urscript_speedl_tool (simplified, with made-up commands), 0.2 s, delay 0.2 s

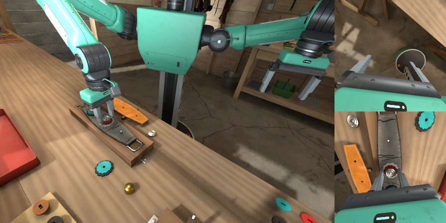R -192 362 426, 0 100 1, -52 1 -85, 41. L 397 214 434, 0 100 0, -96 0 27, 110. Base. Camera 430, 5 60 80, 100 -8 0

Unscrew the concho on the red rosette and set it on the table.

right: speedl(in_tool([0.000, -0.002, 0.002, 0.00, 0.00, 0.00]), a=5)
right: rq_move(161)
left: speedl(in_tool([0.000, 0.000, 0.000, 0.00, 0.00, 0.00]), a=5)
left: rq_move(0)
set_base([0.000, 0.000, 0.00])
